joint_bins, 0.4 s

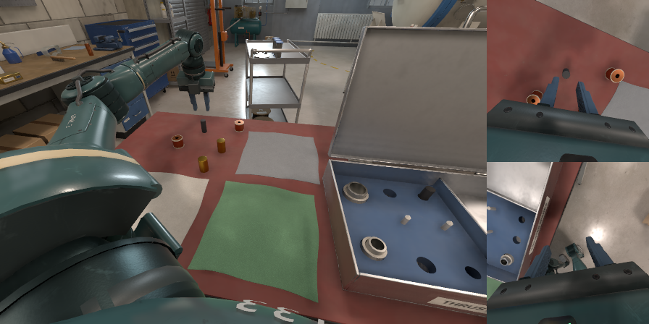R joints 132 64 -111 129 -75 91 -98, 359 -257 170, 17 -6 -98, -35 -94 -1, 68. L joints 88 71 -74 60 76 -92 28, 480 627 111, 14 14 -98, 65 -76 -1, 34. Torso joints 279. Base. Head 43 40. Camera 92 58 416, 56 52 -64, 68 -73 0

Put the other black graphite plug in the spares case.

128 128 129 127 129 129 128 157 135 129 110 127 136 137 129 72 127 128 128 128 128 128
